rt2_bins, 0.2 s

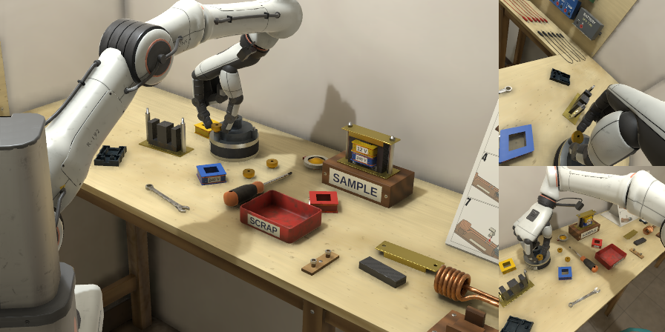R 640 -339 86, -1 0 -100, 56 83 0, 11, tips 22 44 176, 22 89 178, 9 64 89, -15 61 80, -31 60 72. Base. Camera -1066 -263 799, 90 -8 -43, -8 -100 1

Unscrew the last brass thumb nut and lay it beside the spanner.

0 128 128 128 128 129 71 226 128 125 128 128 131 128 128 128 128 128 127 129 128 128 128 128 128 128
